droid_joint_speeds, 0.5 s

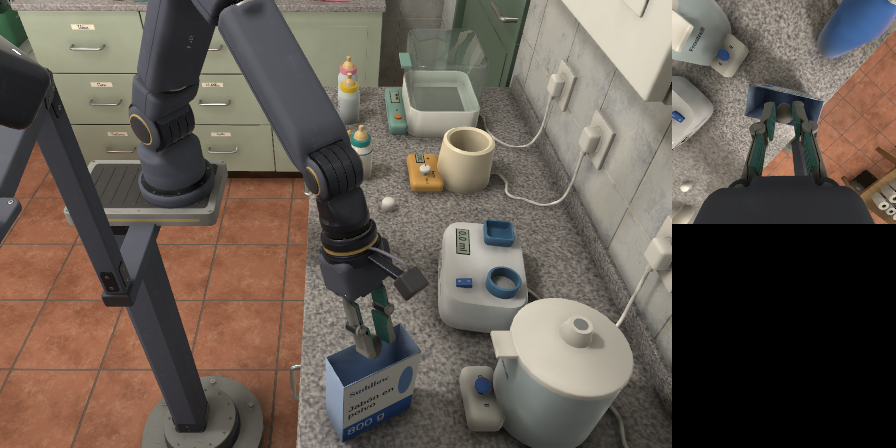R joints 38 25 -13 100 10 35 -8, 443 -370 187, 23 -26 -94, -74 -67 0, 22. Camera 391 -760 743, 1 73 -68, 100 0 1

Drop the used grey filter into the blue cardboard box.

[0.00, 0.00, 0.00, 0.00, 0.00, 0.00, 0.00, 0.61]
